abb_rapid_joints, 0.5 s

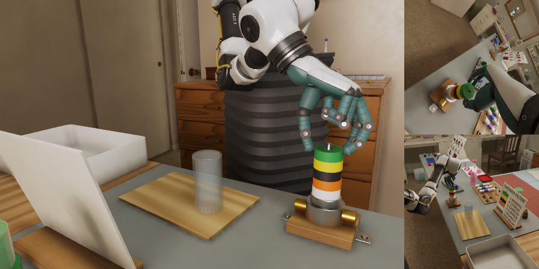R joints 33 10 87 32 -88 -53, 586 -232 146, 17 -12 -98, 58 81 0, 41, tips 14 17 125, 24 74 125, 6 73 125, -11 43 56, -22 42 51. Torso joints 406. Camera 964 -538 296, -93 24 -27, 27 96 -5
MoveAbsJ [32.9,9.5,86.9,32.5,-87.7,-53.3], vmax, fine, tool0;
g_MoveTo 41.0;
Set_thumb [14.1,17.4,124.6];
Set_index [23.9,73.5,125.3];
Set_middle [5.6,73.3,125.3];
Set_ring [-10.5,42.6,56.0];
Set_little [-21.9,41.6,51.1];
Set_torso [406.0];

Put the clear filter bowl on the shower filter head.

MoveAbsJ [30.2,24.3,95.4,50.0,-94.0,-45.7], vmax, fine, tool0;
g_MoveTo 71.5;
Set_thumb [15.2,3.6,124.6];
Set_index [23.9,89.5,125.3];
Set_middle [6.6,89.9,125.0];
Set_ring [-10.4,42.4,63.5];
Set_little [-21.5,39.6,57.4];
